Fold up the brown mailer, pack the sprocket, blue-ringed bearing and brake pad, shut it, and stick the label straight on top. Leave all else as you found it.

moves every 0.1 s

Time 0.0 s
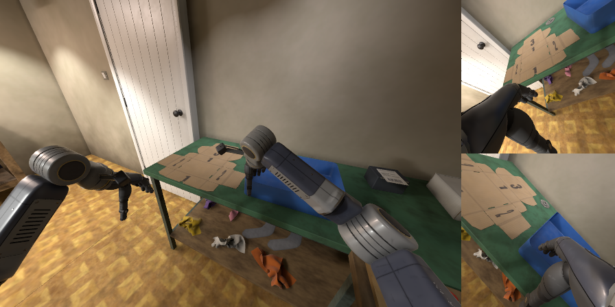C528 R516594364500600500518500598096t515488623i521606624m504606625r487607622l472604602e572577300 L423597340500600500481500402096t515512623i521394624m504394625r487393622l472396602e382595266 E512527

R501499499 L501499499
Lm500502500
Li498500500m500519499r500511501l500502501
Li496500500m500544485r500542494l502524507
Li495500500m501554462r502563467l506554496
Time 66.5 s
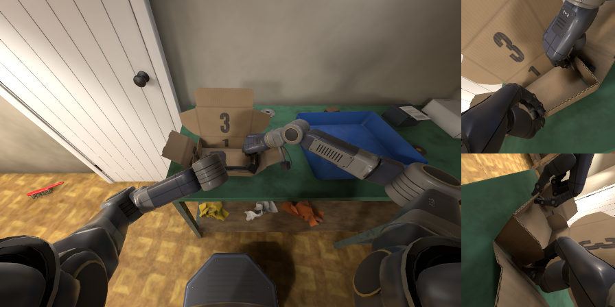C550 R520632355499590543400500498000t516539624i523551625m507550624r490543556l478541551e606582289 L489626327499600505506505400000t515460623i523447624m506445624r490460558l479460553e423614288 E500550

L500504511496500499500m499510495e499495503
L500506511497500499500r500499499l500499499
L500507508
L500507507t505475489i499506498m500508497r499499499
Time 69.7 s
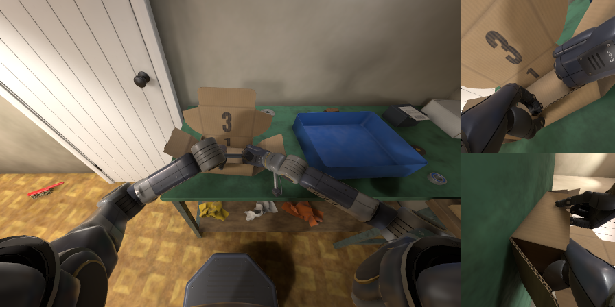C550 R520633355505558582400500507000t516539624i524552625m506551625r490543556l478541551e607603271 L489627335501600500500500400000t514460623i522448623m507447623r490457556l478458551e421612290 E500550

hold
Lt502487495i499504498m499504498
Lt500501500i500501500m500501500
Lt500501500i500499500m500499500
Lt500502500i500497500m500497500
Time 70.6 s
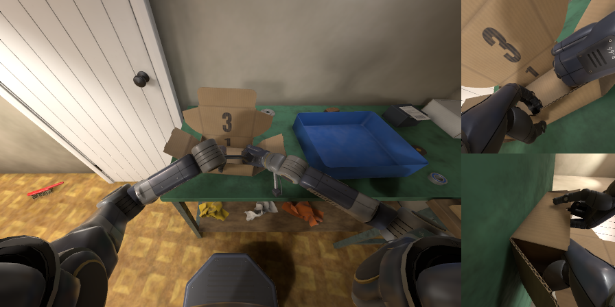C550 R519633355505558582400500507000t516539624i525552625m506551625r490543556l478541551e607604270 L489629335500600500500500400018t514470624i523437624m507437624r490458558l478459553e421612288 E500550

Ri497491496 Lt501506501m500493501r500501506l500501503
Li500497500l501502503
Lr500501505l501501503
Li500499500r500500502
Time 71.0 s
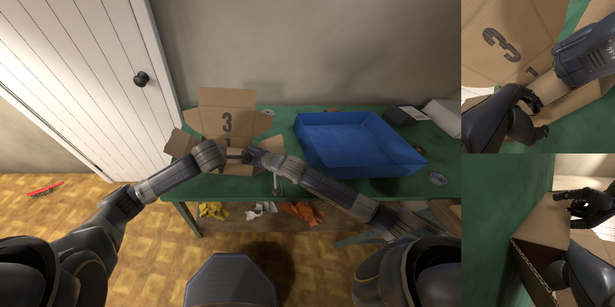C550 R520633355505558582400500507000t516539624i525552625m506551625r490543556l478541551e607604270 L489629335500600500500500400031t515476625i523431625m507430625r490460564l479461557e421612288 E500550

L500495499r500500502l500500502
L498488498
L494477497501502500500
L489467496502505499500e491487507
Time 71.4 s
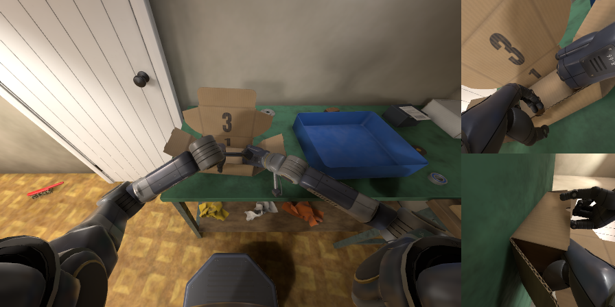C550 R519633355505558582400500507000t516539624i525552625m506551625r490543556l478541551e607604270 L488624334500600500499500400031t515476625i523430626m507430625r490460566l478461559e421610290 E500550

L482466495504511498500
L474473494507518496500
L467481494509524495500
L464485494510527495500
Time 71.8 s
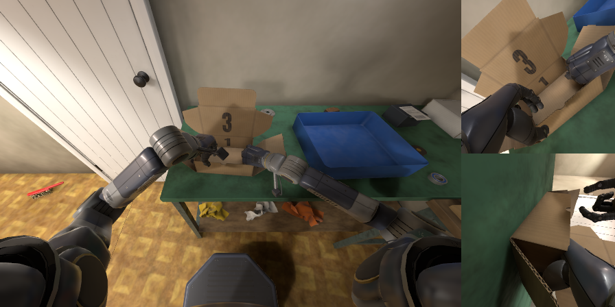C550 R519633355505558582400500507000t516539624i525552625m506551625r490543556l478541551e607604270 L478612332506599509474510404031t515476625i523430626m507430625r490460566l478461559e408610281 E500550

L464486494510528494500
Rt501525488m499486491 L463486495511529494500
L462487497511528494500
L461488499510527494500
